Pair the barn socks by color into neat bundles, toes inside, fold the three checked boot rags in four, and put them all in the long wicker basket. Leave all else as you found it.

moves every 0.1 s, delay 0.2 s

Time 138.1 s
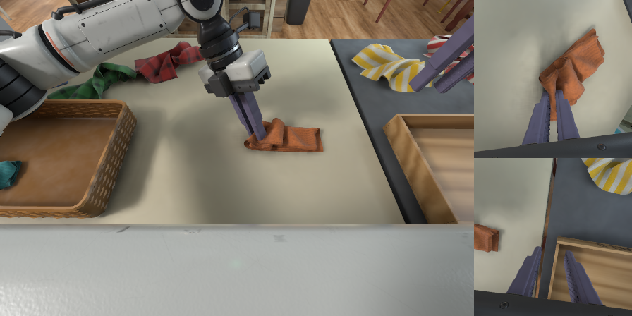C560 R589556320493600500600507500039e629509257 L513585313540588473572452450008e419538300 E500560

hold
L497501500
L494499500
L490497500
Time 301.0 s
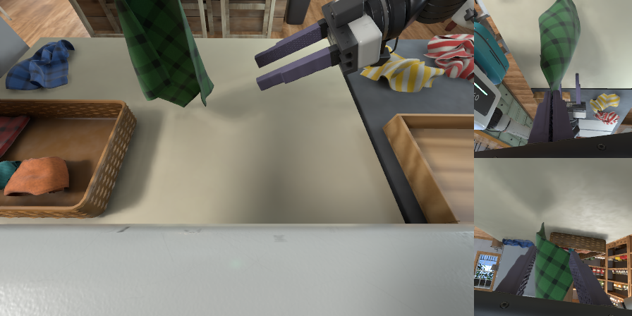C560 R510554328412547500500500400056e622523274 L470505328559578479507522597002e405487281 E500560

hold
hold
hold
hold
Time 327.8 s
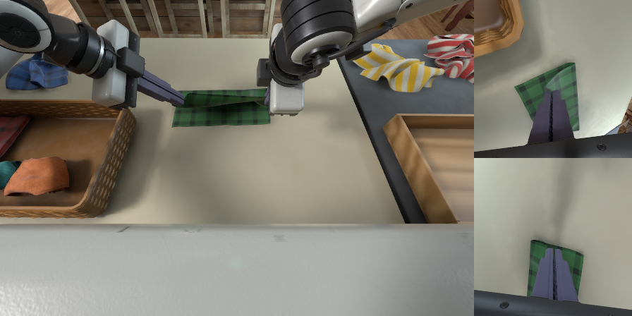C560 R520578334500585553499553415002e587489288 L466578333543582538500458591002e377507265 E500560

hold
R500500500
R500499502 L499499503
R500497507498500500500 L499496509499500501500
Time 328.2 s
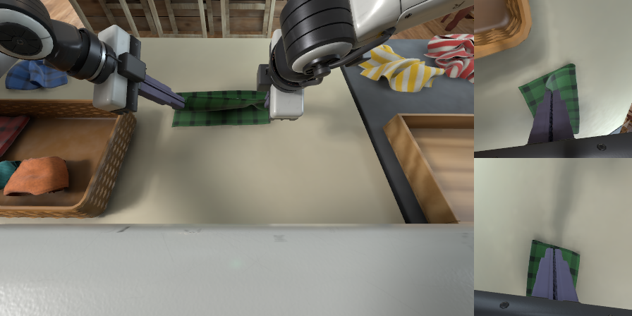C560 R520578334500585553499553415002e587489288 L466578333543582538500458591002e377507266 E500560

R500494513496500500500 L499493514498499501500
R501492518496500500500 L500490519498499500500
R501491519497500500500 L500489520498500500500
R500492517497500500500 L499491518498500500500
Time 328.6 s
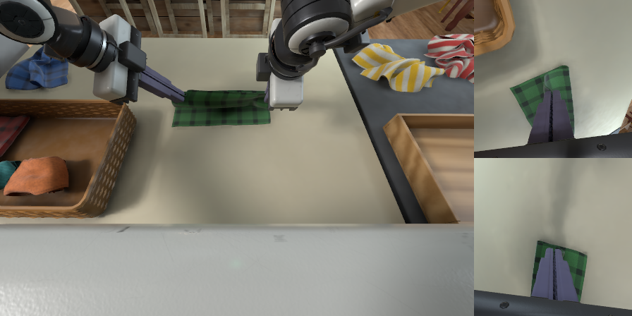C560 R520576339500587549499549413002e587489288 L466575339542583536500460592002e380505269 E500560

R500495512497499500500 L499494514499500500500
R500501507500499500500 L500501508
R500507503502500500500 L500507503501500501500
R500511501503500500500 L499510501
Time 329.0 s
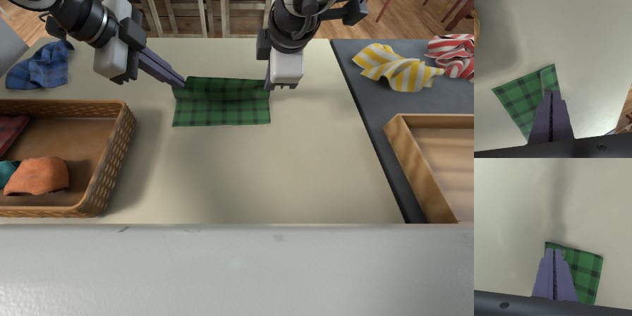C560 R520574344500589546500546411002e587491289 L466573345542584534500463593002e382505272 E500560

R500511499503500500500 L499511499502500500500
R500510494504500500500 L500511495502500500500
R501509489505500500500e498496499 L500510490502500500500e495499494
R501508486505500500500 L499509486503500500500
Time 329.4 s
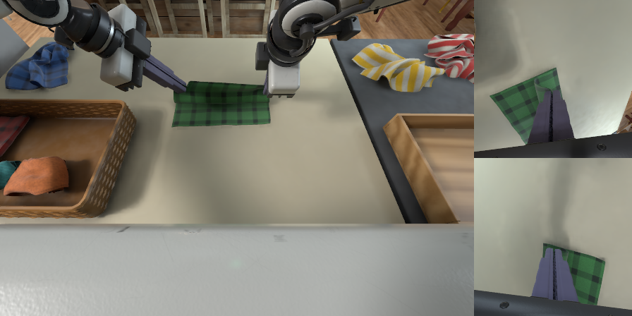C560 R520579344500587550500550413002e586492290 L466578344542583536500460592002e382507272 E500560

R500507485505500500500 L499507484
R500507486505500499500 L499506486502500500500
R501505490504500499500 L500505491502500501500
R501503495502500500500 L500503496
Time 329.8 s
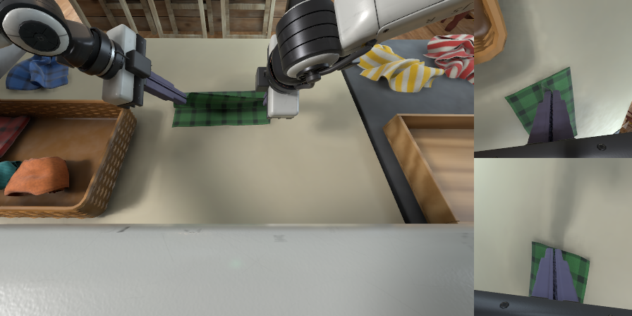C560 R520583338500582557500557418002e585491290 L466582338542582539500457590002e379508268 E500560

L500500499500500500500
R500500500
L499500500
R500500499 L499500499
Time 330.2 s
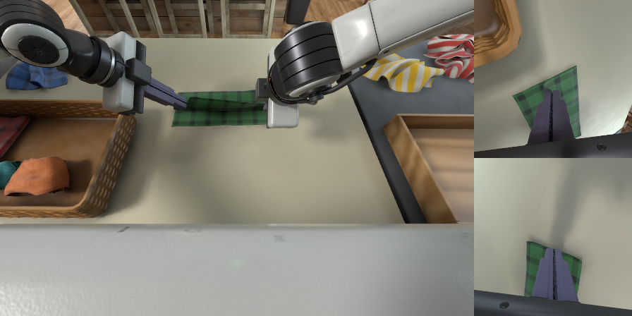C560 R520583336500581558500558419002e585491290 L466582337542582539500456590002e378508268 E500560

R500500497 L500500496
R500500494 L500499493
R501499492 L500499491
R501499491500500500510 L500500490500499500510
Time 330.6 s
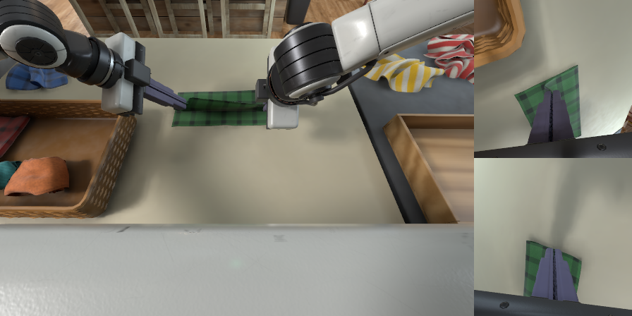C560 R520583335500581558500558419002e585491290 L466582335542582540500456590002e378508267 E500560

R500500490500500500509 L499501490500500500509
R500500490500500500520 L499501490500500500520
R499499490 L500500489
R500498488499500500512 L501500488500500500519
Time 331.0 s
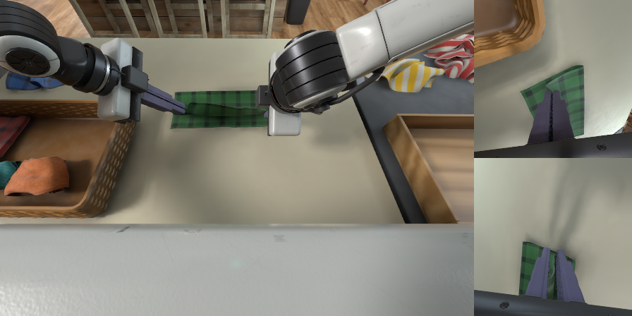C560 R520583331500581558500558419011e585490289 L466582331542581540500456590004e376509265 E500560

R500498486498500500500e499493496 L501500486
R500499485496500500500 L500499484e494507492
R500499483495500500500 L500499482e493508491
R500499483496500500500 L500499482
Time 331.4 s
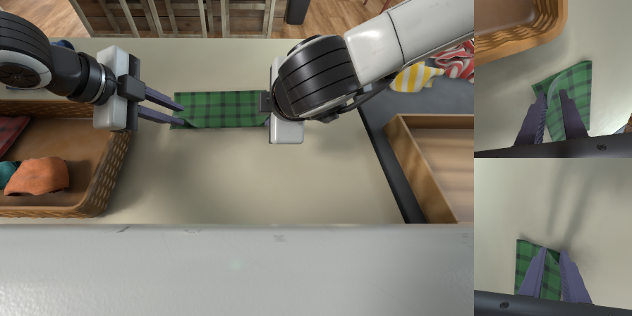C560 R520582325500583556500556417023e585488288 L466582325542581540500456590023e374510261 E500560

R500498484496500500500 L500498484
R500496487495501500505 L500495487499501501505
R503490491494501500500 L500490490496503504500
R505483493493500500509 L500484493493505506509
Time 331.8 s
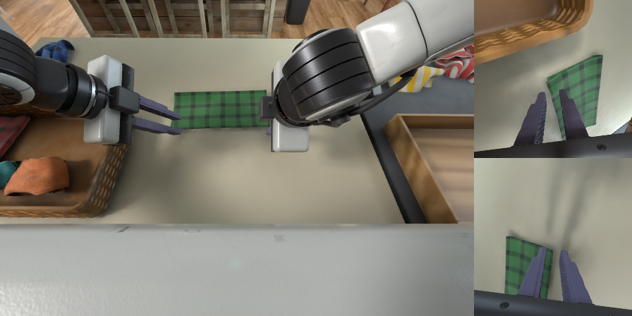C560 R520581318500587550500550413023e586487287 L466581318542582539500456590023e372512258 E500560

R507478494492500500500 L501480494491506507500
R506477495492500500513 L501478495491506506504
R506480496492500500500 L501480496492506506500
R504486497493500500500 L500486497493505505500
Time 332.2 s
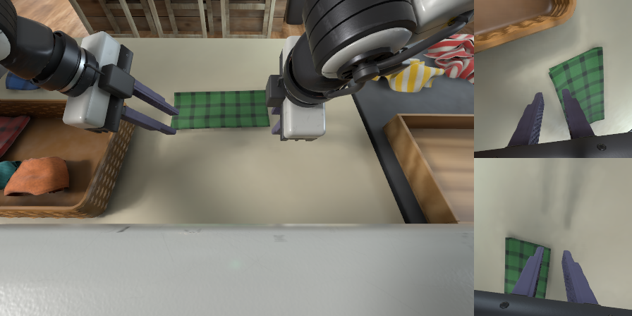C560 R523572315500592540499540408036e593484282 L466572315537589526511468594036e375505261 E500560

R502493499 L500494499496503503500
L500499500
R500500500500500500500 L500500500
hold
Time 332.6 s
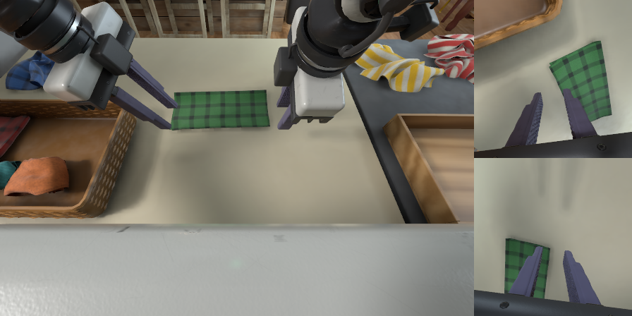C560 R524569314500594534500534406036e595484280 L466569314533592519518475595036e378502264 E500560

R502500501 L501500501500502501503
R505498502499498499500 L503500503501507502500e506494505
R510497502498497499500 L505499505501512504504
R514495502498497499500 L506498508500514504500
R518494504498497499500 L508498510500514504506
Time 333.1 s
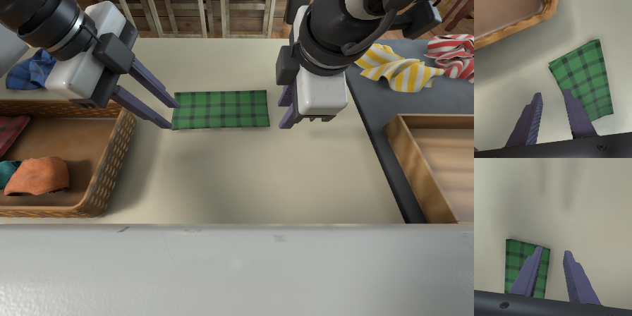C560 R525568315500594533502533406036e598485279 L467569315532593517525474593036e381500267 E500560

R519492505498497499500e517502488 L509499510501514505500
R521492504498498499500 L510498510501514505500
R522492504498498499500 L509499510501513504500
R522492504498497499500 L509500510501513504503
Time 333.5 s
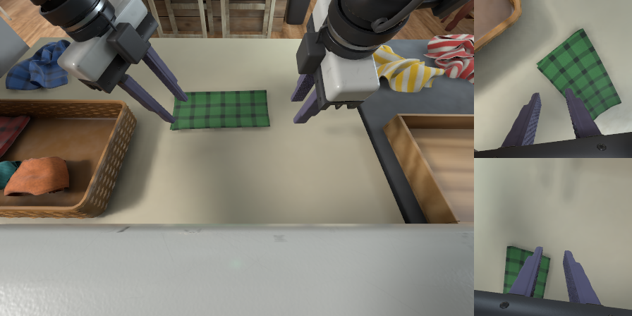C560 R533565317499595530506530405036e605487275 L470568319528595511546477585042e388498274 E500560

R522492504499497499500 L509501510501514505500
R521493504499497499500 L510503509501514505500
R518494504498497498500 L511505509501514504500
R515495504498498498500 L511506510501514504503
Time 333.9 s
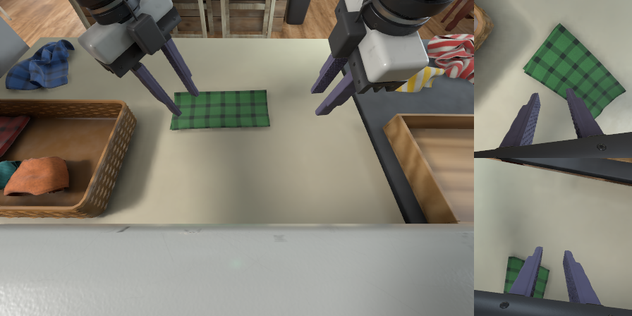C560 R543562318499596528511528405036e613491270 L474568323524597506565480573045e396498281 E500560

R512496503498498499500 L511507511501514505500e522499514
R510497502497498500500 L512508510501514505500e523499514
R509498502 L512508510501513504500e522502513
R508499502498499499500 L512508510501513504503e522504513
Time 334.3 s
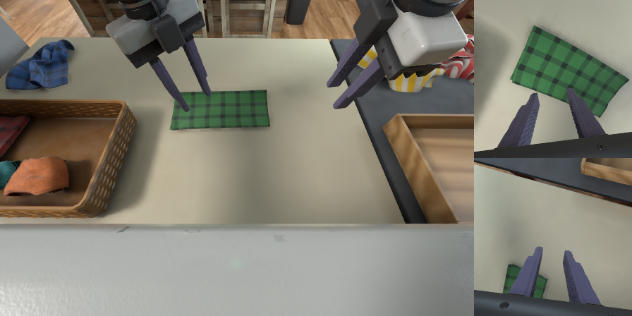C560 R549559320500597525515525404036e616492268 L479571328517598502580484557048e405498288 E500560

R506498502498499499500 L511509510501514505500e522504512
R504498501498499499500 L511509509501514505500e522504511
R502500500 L510508508501514504500e521504509
L510507508501514504503
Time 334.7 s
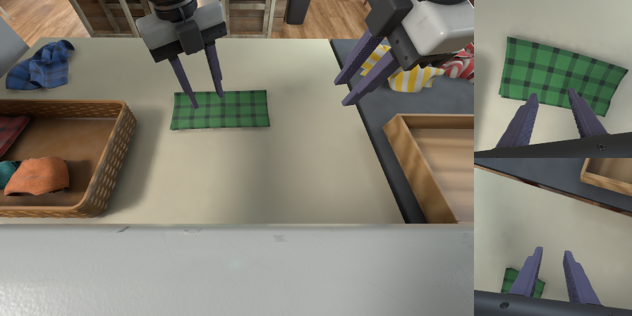C560 R552559321500598521516521404036e616493267 L485575332511599500592490539051e415500293 E500560

L509507507501514504500
L507505506501514505500
L506504505501514505500
L505503504501511504500
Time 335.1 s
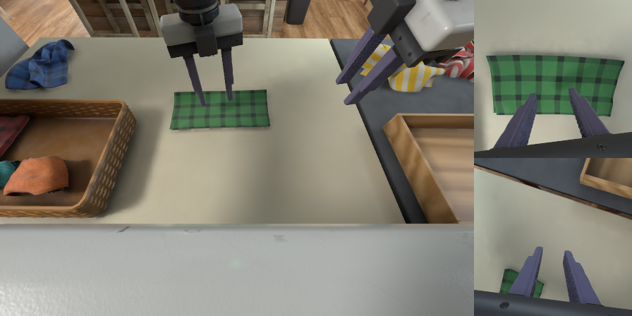C560 R552558320500598521517520404036e616493267 L489577335504600499598496518054e424502297 E500560

L502502502501506502500
L500500501500502500503
R500500500
L500500500
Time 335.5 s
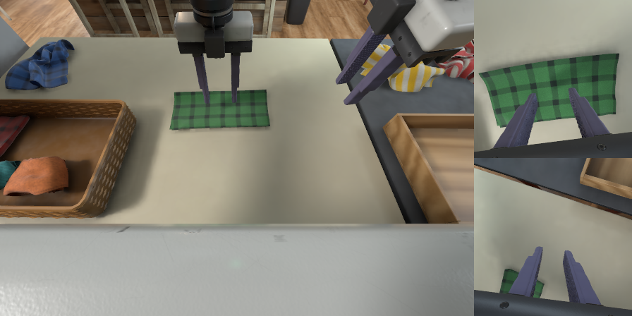C560 R552559320500598521517521404036e616493267 L490579337499600500600501504054e427502298 E500560

hold
hold
hold
L500503500
L499507500
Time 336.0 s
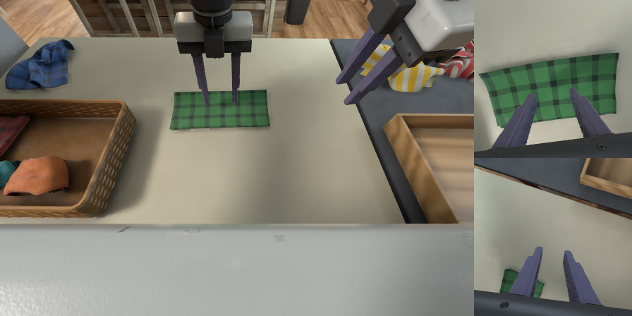C560 R552559320500598521517521404036e616493267 L490578337500600500600500504057e427502298 E500560

L499510500
L500511499
L500511500
L500511500
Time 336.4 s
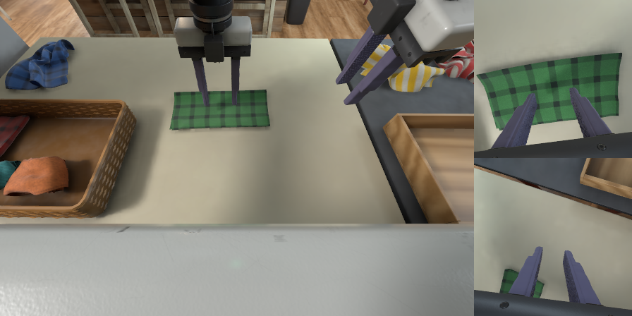C560 R552559320500598521517520404036e616493267 L490582337500600500600500505057e427504298 E500560

L499510500
L500508500
L500504500
L500502500501500500497e500496499
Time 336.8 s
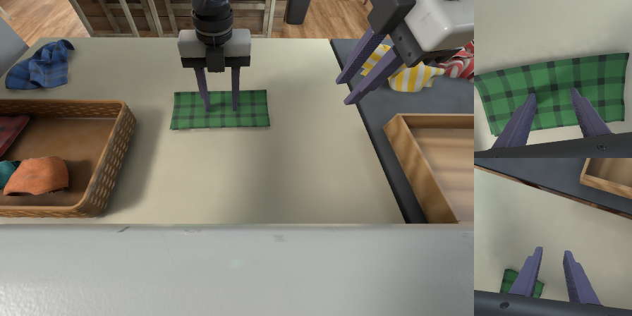C560 R552559320500598521517520404036e616493267 L490586337500600500600500505057e426506299 E500560

hold
hold
L500502500499500500509
L500502500499500500496
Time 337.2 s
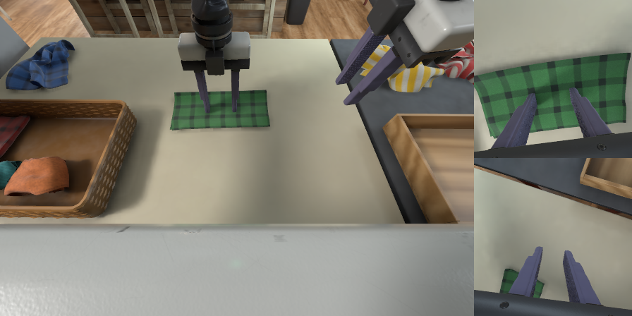C560 R552559321500598521517521404036e616493267 L490587337500600501600500505055e426505299 E500560

hold
hold
hold
hold
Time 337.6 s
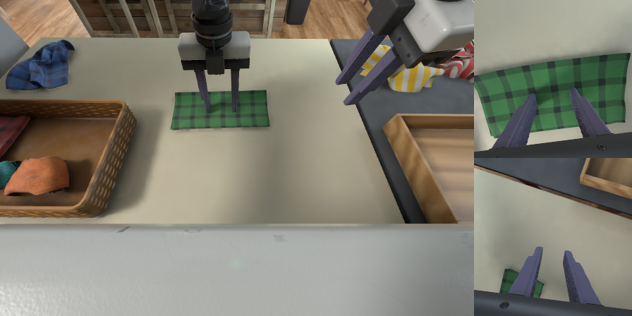C560 R552559321500598521517521404036e616493267 L490587337500600500600500505054e426506299 E500560

hold
L500502500500500501494
hold
hold
